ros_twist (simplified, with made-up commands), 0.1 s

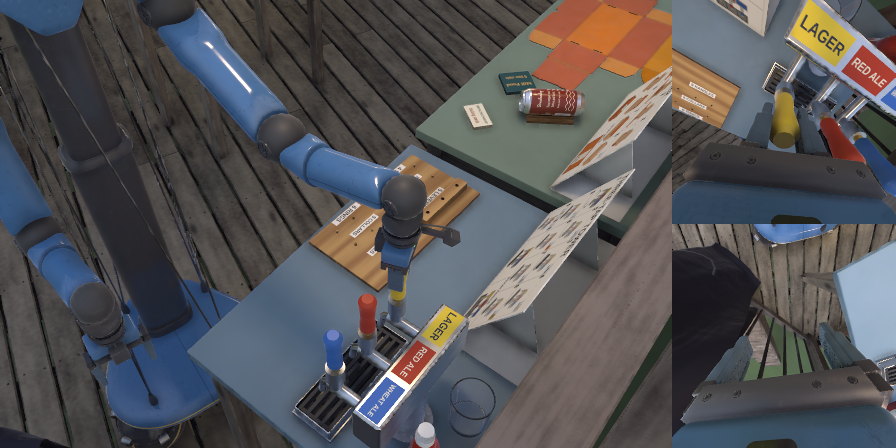R 478 -165 150, 0 0 -100, 0 100 0, 94. L 707 346 316, -1 0 -100, 61 -79 -1, 33. Base. Camera 1289 -133 1341, -56 33 -76, 54 84 -4

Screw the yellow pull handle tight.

right_twist: {linear: {x: 0.000, y: 0.000, z: 0.000}, angular: {x: 0.00, y: 0.00, z: 0.00}}
right_gripper: {position: 0.094}
left_twist: {linear: {x: -0.001, y: 0.000, z: 0.000}, angular: {x: 0.00, y: -0.05, z: 1.50}}
left_gripper: {position: 0.001}
cmd_vel: {linear: {x: 0.000, y: 0.000}, angular: {z: 0.00}}
